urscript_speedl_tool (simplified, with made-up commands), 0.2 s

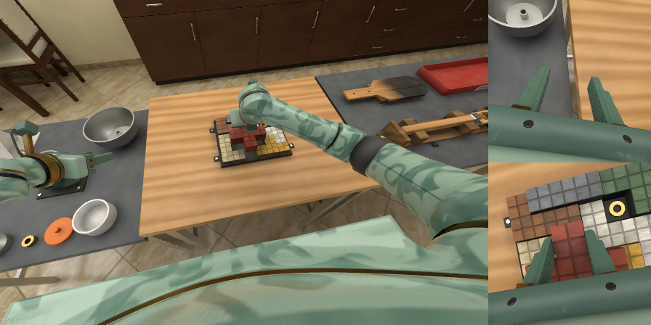R 6 478 444, -10 86 51, 98 0 20, 40. L -404 419 268, 3 71 70, 100 1 -5, 50. Base. Camera 574, 0 86 51, 100 0 0

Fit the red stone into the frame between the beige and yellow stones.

right: speedl(in_tool([-0.025, -0.002, 0.043, 0.00, 0.00, 0.00]), a=5)
right: rq_move(198)
left: speedl(in_tool([0.000, 0.000, 0.000, 0.00, 0.00, 0.00]), a=5)
left: rq_move(139)
set_base([0.000, 0.000, 0.00])
